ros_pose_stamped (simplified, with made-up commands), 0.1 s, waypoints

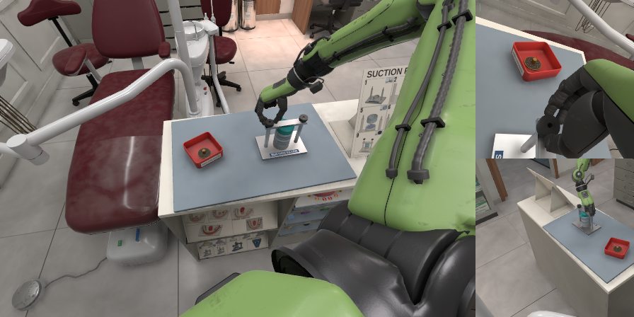R 482 -382 154, -11 6 -99, 69 72 -4, 19, tips 10 30 123, 24 64 125, 6 63 124, -10 43 56. Base. Camera 113 -39 626, 50 -30 -81, -52 -86 0
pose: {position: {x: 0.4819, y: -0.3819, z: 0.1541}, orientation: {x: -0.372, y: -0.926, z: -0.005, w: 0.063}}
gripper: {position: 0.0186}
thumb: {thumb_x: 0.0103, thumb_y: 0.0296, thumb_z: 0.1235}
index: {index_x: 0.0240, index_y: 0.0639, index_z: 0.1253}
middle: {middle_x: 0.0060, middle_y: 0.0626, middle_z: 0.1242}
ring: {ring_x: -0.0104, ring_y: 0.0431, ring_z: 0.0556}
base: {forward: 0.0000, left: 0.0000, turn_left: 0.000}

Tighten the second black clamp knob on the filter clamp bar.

pose: {position: {x: 0.4814, y: -0.3802, z: 0.1543}, orientation: {x: -0.367, y: -0.928, z: -0.005, w: 0.064}}
gripper: {position: 0.0035}
thumb: {thumb_x: 0.0164, thumb_y: 0.0352, thumb_z: 0.1225}
index: {index_x: 0.0228, index_y: 0.0608, index_z: 0.1241}
middle: {middle_x: 0.0061, middle_y: 0.0612, middle_z: 0.1235}
ring: {ring_x: -0.0103, ring_y: 0.0418, ring_z: 0.0570}
base: {forward: 0.0000, left: 0.0001, turn_left: 0.000}
